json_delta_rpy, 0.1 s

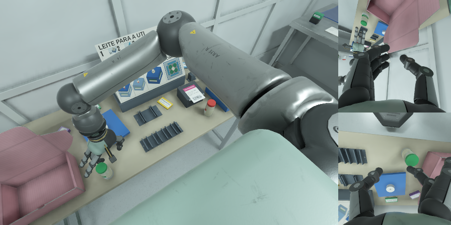R 432 30 170, -2 4 -100, -17 98 4, 55, tips 0 -37 145, 23 103 129, 0 36 146, -23 100 131. L 460 443 412, 44 -56 -70, 79 62 0, 24, tips 0 21 145, 23 -20 147, 0 -20 147, -23 -20 147. Base. Camera 116 -35 786, 48 -30 -82, -53 -85 0

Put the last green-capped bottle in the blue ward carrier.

{"right": {"position": {"x": -2.7, "y": 19.0, "z": -4.2}, "rotation": {"roll": 0.1, "pitch": -0.2, "yaw": -3.2}}, "left": {"position": {"x": -0.2, "y": 0.4, "z": -0.1}}}
